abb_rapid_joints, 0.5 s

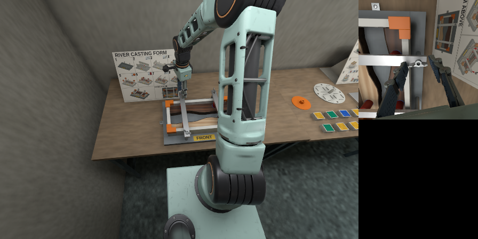R joints 7 40 19 96 -17 47 -87, 549 66 964, 0 0 -100, 96 29 0, 54. Torso joints 430. Base. Head -5 58. Camera -11 129 1552, 53 -5 -85, -9 -100 0
MoveAbsJ [6.5,39.8,19.0,96.5,-16.9,46.5,-87.0], vmax, fine, tool0;
g_MoveTo 53.9;
Set_torso [429.9];
Set_base [0.0,0.0,0.0];
Set_head [-4.9,57.9];

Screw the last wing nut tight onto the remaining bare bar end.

MoveAbsJ [15.8,42.6,32.2,96.6,-28.7,49.1,-133.9], vmax, fine, tool0;
